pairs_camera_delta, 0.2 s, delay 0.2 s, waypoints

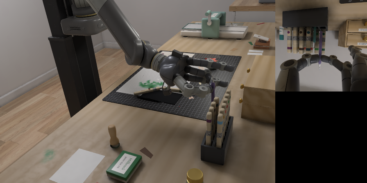R 222 -9 752, 79 44 -42, 60 -44 67, 1, tips 0 -16 158, 30 95 176, 0 8 160, -30 95 176. Camera 522, -11 -88 -47

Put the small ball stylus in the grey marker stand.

position x=+5 y=+4 z=+0 grip=-1 thumb thumb_x=+0 thumb_y=+3 thumb_z=-1 index index_x=+0 index_y=+8 index_z=-5 middle middle_x=+0 middle_y=-4 middle_z=-2 ring ring_x=+0 ring_y=+9 ring_z=-4
